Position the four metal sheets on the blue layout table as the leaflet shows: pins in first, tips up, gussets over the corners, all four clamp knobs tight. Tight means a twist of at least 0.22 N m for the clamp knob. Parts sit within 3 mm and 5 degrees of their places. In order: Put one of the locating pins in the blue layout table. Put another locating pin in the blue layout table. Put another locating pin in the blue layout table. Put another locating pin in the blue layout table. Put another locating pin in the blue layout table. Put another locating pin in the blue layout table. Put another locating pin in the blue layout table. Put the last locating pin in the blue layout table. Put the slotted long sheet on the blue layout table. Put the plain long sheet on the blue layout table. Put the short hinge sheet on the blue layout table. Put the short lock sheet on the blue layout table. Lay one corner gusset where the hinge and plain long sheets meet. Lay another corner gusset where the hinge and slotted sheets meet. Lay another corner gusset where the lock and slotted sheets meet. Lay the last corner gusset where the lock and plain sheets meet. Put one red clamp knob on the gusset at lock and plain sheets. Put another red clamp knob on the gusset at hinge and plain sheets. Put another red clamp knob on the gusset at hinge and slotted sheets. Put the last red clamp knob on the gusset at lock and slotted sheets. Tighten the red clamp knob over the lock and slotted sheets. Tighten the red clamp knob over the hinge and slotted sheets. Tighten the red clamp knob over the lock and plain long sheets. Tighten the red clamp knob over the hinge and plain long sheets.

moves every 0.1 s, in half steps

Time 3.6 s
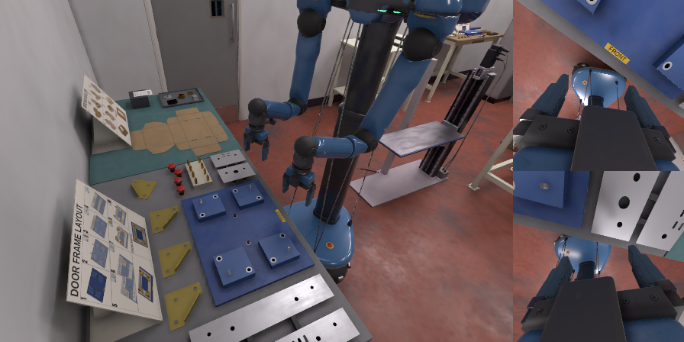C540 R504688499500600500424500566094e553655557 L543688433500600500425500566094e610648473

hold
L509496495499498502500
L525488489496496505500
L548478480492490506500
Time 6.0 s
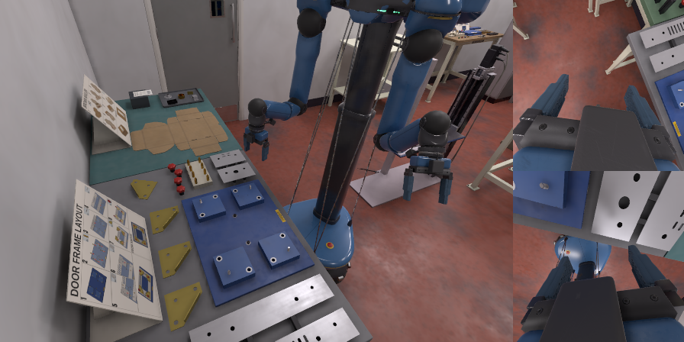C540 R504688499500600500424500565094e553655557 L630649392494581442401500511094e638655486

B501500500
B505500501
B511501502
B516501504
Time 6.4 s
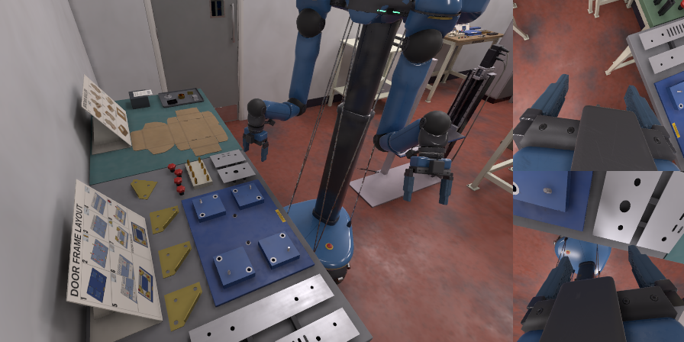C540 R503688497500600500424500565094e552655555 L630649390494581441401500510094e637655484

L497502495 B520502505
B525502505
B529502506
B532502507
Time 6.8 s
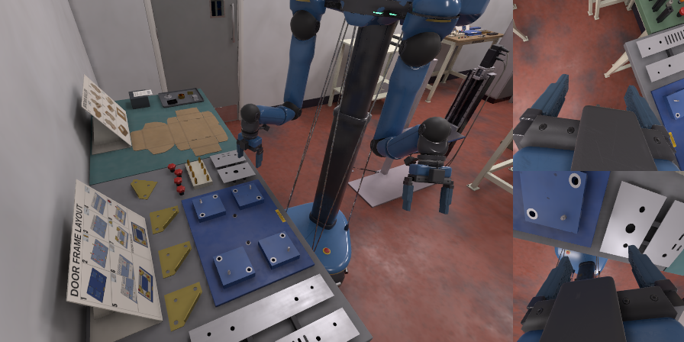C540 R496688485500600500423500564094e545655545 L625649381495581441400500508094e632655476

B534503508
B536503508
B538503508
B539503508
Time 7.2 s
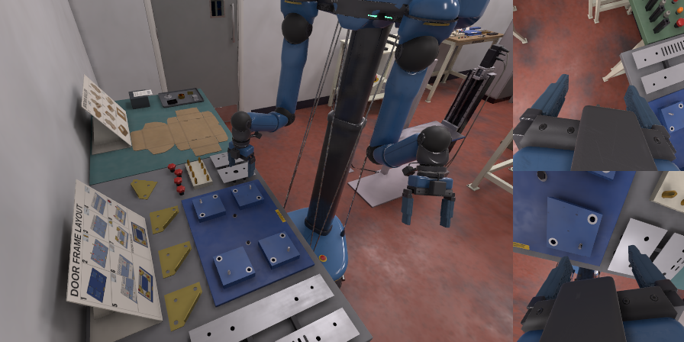C540 R488688469500600500421500562094e536655531 L619649368497581441400500506094e624655463

B538503508
B537503508
B536502508
B534502508
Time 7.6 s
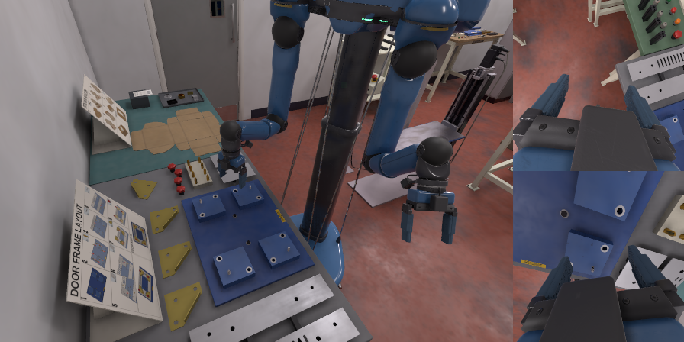C540 R480688452500600500420500560094e526655515 L614649355498581441400500503094e616655450

B531502507
B528502506
B524502505
B519502504
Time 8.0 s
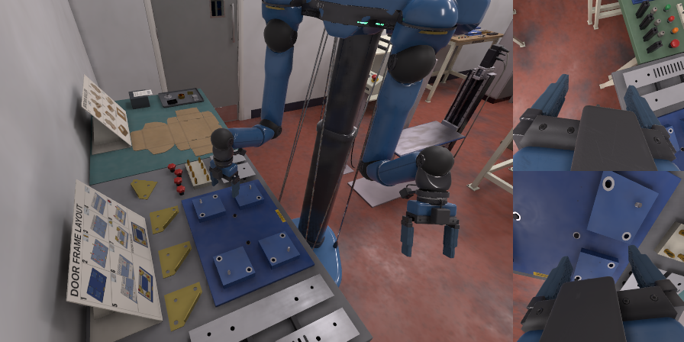C540 R474689440500600500419500558094e519655503 L610649345499581441400500502094e610655440

B514501503
B509500502
hold
hold
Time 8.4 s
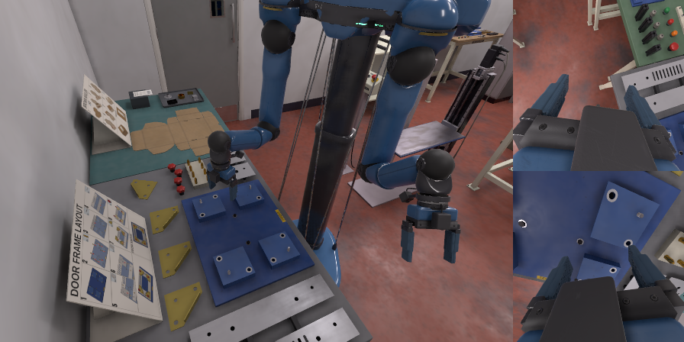C540 R473689437500600500419500558094e516655499 L609649342500581441400500501094e608655437

hold
hold
hold
hold
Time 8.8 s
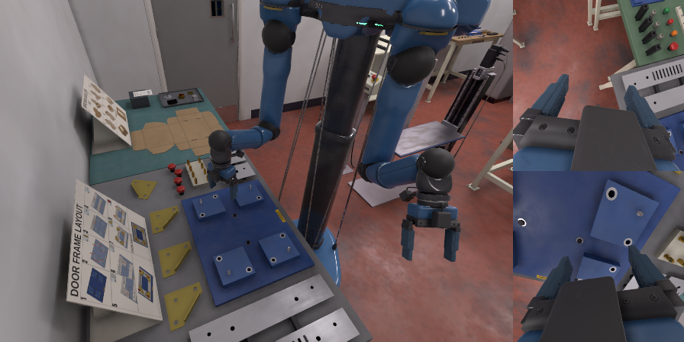C540 R473688437500600500419500558094e517655500 L609649343499581441400500501094e608655437

R493504512500504500460
R484506531500510500460
R474510554500518500460
R463514573500526500500
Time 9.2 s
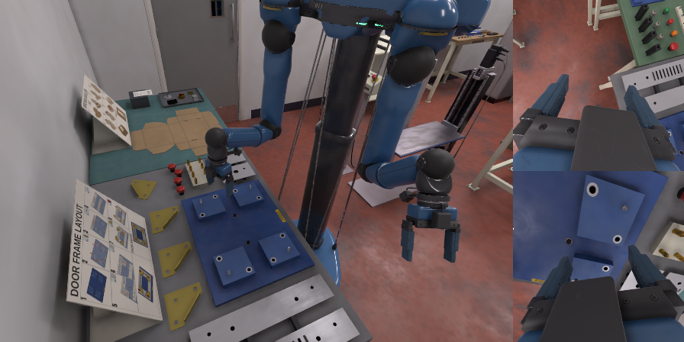C540 R468690446500600500425500566091e518655502 L609649343499581441400500501094e608655437

R454520589500530500500
R451522597502532501460
R448522600502534501460
R449522598502534501500
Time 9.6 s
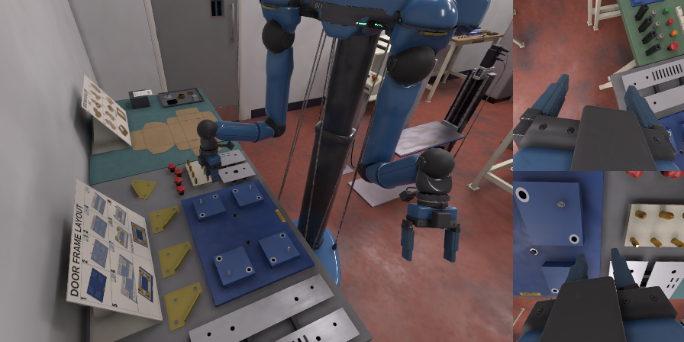C540 R457695467501600499444501583034e524655507 L609649343499581441400500501094e608655437

R457522586502530501500
R465520570502524501500
R476518548502516501500
R485516527502510501500
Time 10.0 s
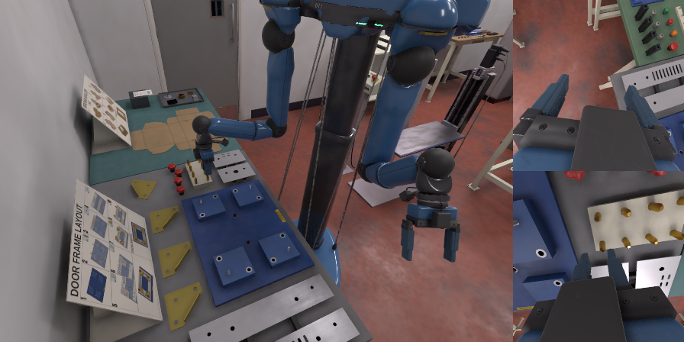C540 R451700481500600499458501591030e525655506 L609649343499581441400500501094e608655437

R494510511
hold
hold
hold
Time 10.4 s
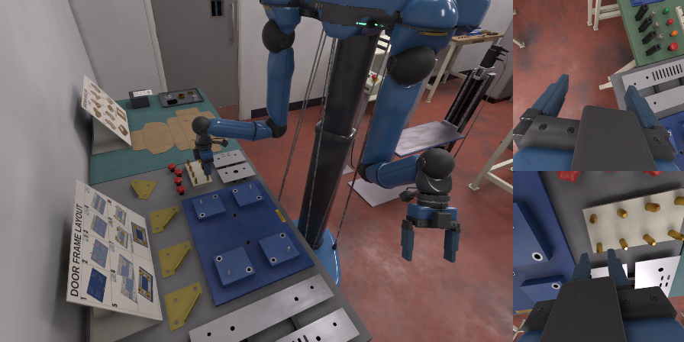C540 R450700481500600500459500591030e525655506 L609649343499581441400500501094e608655437

R499518502
R500538503502500501500
R500544503
R499540502
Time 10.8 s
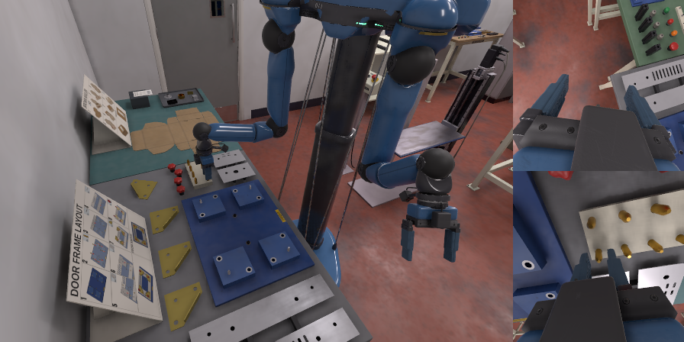C540 R450708482500600501459499591030e526655506 L609649343499581441400500501094e608655437

R500524500
hold
R500500500
R500500500500500500470
hold
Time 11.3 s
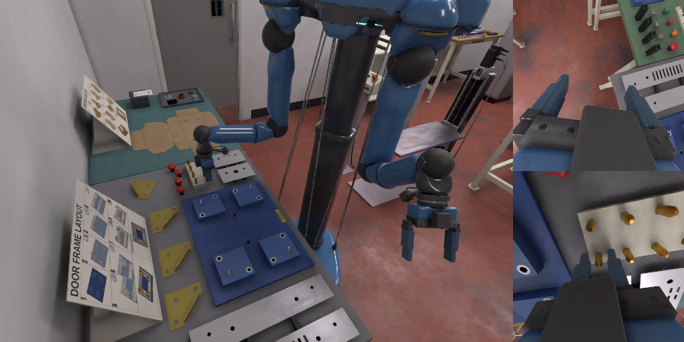C540 R450710482500600500459499591030e526655507 L609649343499581441400500501094e608655437

hold
hold
hold
hold
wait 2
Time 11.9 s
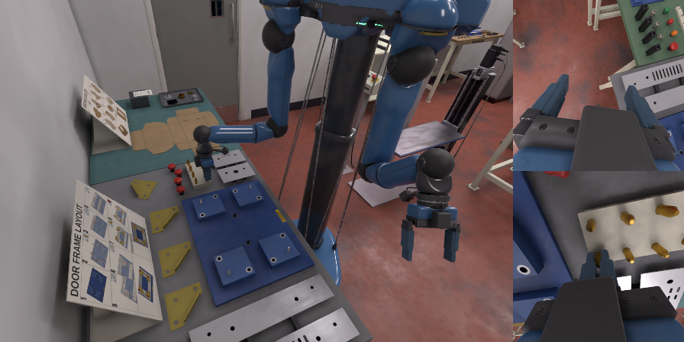C540 R450710482500600501459499591010e526655506 L609649343499581441400500501094e608655437

R500480500
R500458500
R502440491
R506430477
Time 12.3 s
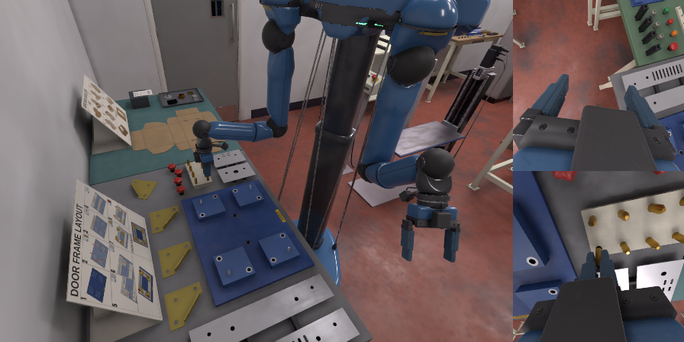C540 R450702481499600500459499591010e525655506 L609649343499581441400500501094e608655437

R514440446
R519460417
R525480396
R529496381
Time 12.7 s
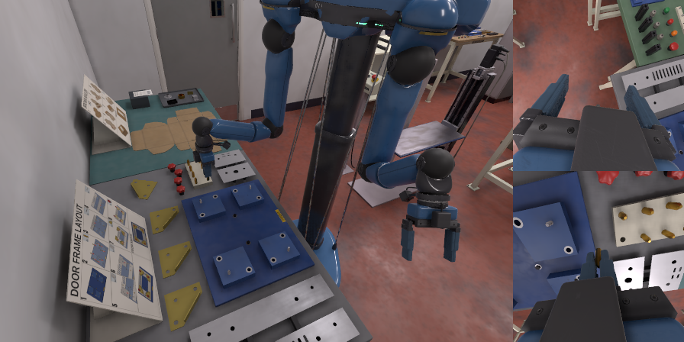C540 R454693464499600501459499591010e520655504 L609649343500581441400500501094e608655437

R528500375
R528500375
R528500375
R528500375
